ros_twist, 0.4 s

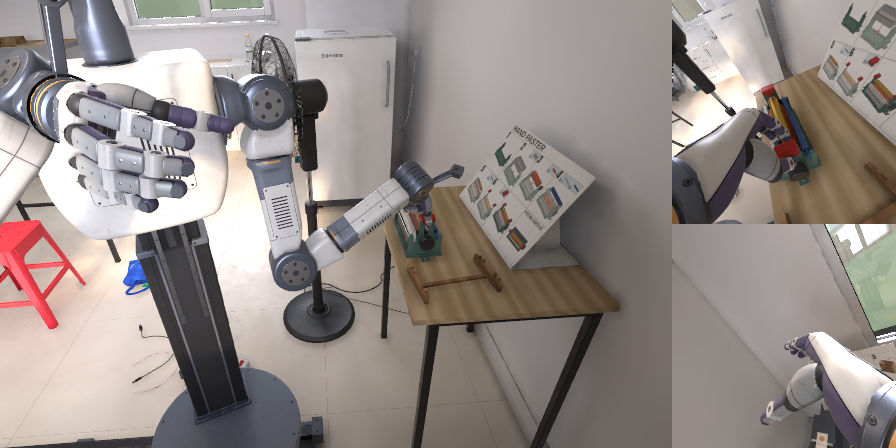R 473 84 580, 42 88 -22, 91 -38 19, 96, tips 15 -12 123, 21 106 124, 4 106 125, -13 107 122, -28 104 102. L 58 633 124, 5 33 -94, 94 -33 -6, 16, tips 17 -30 124, 24 -62 125, 5 -60 124, -10 -43 56, -22 -42 51. Camera 798 62 685, -78 32 -53, 40 92 -3

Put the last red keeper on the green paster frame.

right_twist: {linear: {x: 0.000, y: 0.001, z: 0.000}, angular: {x: 0.00, y: 0.00, z: 0.00}}
right_gripper: {position: 0.096}
right_thumb: {thumb_x: 0.000, thumb_y: 0.000, thumb_z: 0.000}
right_index: {index_x: 0.000, index_y: 0.000, index_z: 0.000}
right_middle: {middle_x: 0.000, middle_y: 0.000, middle_z: 0.000}
right_ring: {ring_x: 0.000, ring_y: 0.000, ring_z: 0.000}
right_little: {little_x: 0.000, little_y: 0.000, little_z: 0.000}
left_twist: {linear: {x: -0.001, y: 0.001, z: -0.001}, angular: {x: 0.00, y: 0.00, z: 0.00}}
left_gripper: {position: 0.002}
left_thumb: {thumb_x: 0.000, thumb_y: 0.000, thumb_z: 0.000}
left_index: {index_x: 0.000, index_y: 0.000, index_z: 0.000}
left_middle: {middle_x: 0.000, middle_y: 0.000, middle_z: 0.000}
left_ring: {ring_x: 0.000, ring_y: 0.000, ring_z: 0.000}
left_little: {little_x: 0.000, little_y: 0.000, little_z: 0.000}
